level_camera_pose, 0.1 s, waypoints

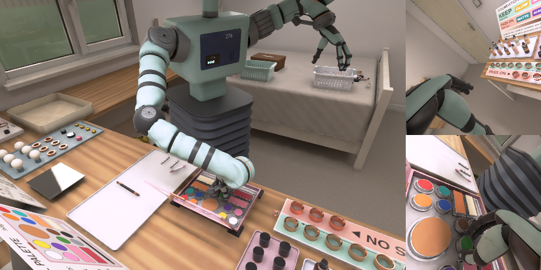R 42 614 588, 0 100 0, -22 0 97, 28, tips 12 19 104, 20 59 105, 5 60 105. L 388 232 763, 0 100 0, -52 0 85, 81, tips 13 10 103, 18 -89 104, 3 -90 105. Base. Camera 642, -2 53 84, 100 4 0
R511654397500600500478500597028t500500500i500500500m500500500 L597558441500600500448500585081t500500500i500500500m500500500 B500500500

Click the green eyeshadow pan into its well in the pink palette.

R511652397500600500478500597028t500499500 L597558441500600500447500585081 B500500501
